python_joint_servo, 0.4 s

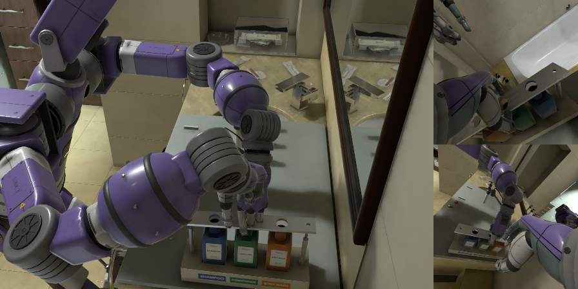R joints 116 59 -60 82 111 -92 -41, 520 -275 345, 0 0 -100, 34 94 0, 50, tips 15 14 124, 23 79 125, 7 79 126, -10 40 66. L joints 118 4 -94 66 112 -55 -34, 531 -159 185, 0 0 -100, -2 100 0, 23, tips 17 -20 107, 17 -72 107, 6 -45 63, -10 -42 56. Torso joints 412. Base. Camera 570 -843 921, -12 79 -60, 99 15 0
right.servo_j([2.031, 1.027, -1.042, 1.438, 1.945, -1.603, -0.713])
right.gripper.move(0.050)
right.move_thumb(0.015, 0.014, 0.124)
right.move_index(0.023, 0.079, 0.125)
right.move_middle(0.007, 0.079, 0.126)
right.move_ring(-0.010, 0.040, 0.066)
left.servo_j([2.064, 0.069, -1.636, 1.148, 1.951, -0.957, -0.595])
left.gripper.move(0.023)
left.move_thumb(0.017, -0.020, 0.107)
left.move_index(0.017, -0.072, 0.107)
left.move_middle(0.006, -0.045, 0.063)
left.move_ring(-0.010, -0.042, 0.056)
torso.move(0.412)
base.move(0.000, 0.000, 0.000)

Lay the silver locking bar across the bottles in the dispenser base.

right.move_ring(-0.010, 0.041, 0.065)
left.servo_j([2.063, 0.068, -1.639, 1.154, 1.945, -0.948, -0.586])
left.gripper.move(0.008)
left.move_thumb(0.018, -0.032, 0.103)
left.move_index(0.019, -0.061, 0.103)
left.move_middle(0.006, -0.045, 0.064)
